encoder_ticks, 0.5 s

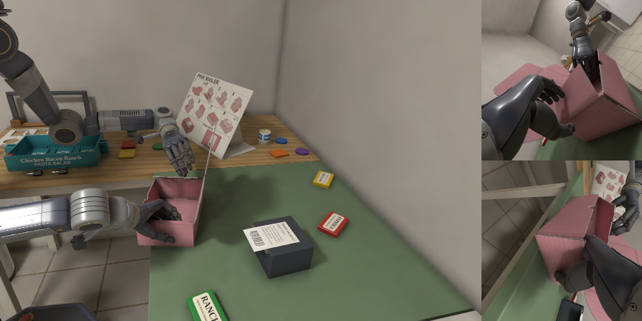R joints -34 4 24 89 34 -52 -108, 507 -47 31, 69 -5 -72, 1 100 -6, 3, tips 15 38 122, 19 57 125, 4 56 125, -12 55 121, -27 55 109. L joints 43 29 -35 63 91 -83 -112, 531 161 101, 41 -52 -75, 3 83 -55, 53, tips 15 -13 124, 21 -81 126, 4 -81 125, -12 -82 122, -28 -83 109. Torso joints 621. Base. Camera 579 -649 554, 14 88 -45, 99 -14 4
1663,2098,2322,3061,2432,1455,823,3,15,38,122,19,57,125,4,56,125,-12,55,121,-27,55,109,2532,2382,1649,2766,3081,1104,776,53,15,-13,124,21,-81,126,4,-81,125,-12,-82,122,-28,-83,109,621,0,0,2048

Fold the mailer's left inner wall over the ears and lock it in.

1661,2087,2320,3040,2444,1488,790,0,20,67,108,20,40,117,5,46,121,-12,52,119,-27,54,109,2524,2334,1651,2788,3053,1175,666,54,15,-13,124,21,-82,126,4,-81,125,-12,-81,122,-28,-83,109,620,0,0,2048
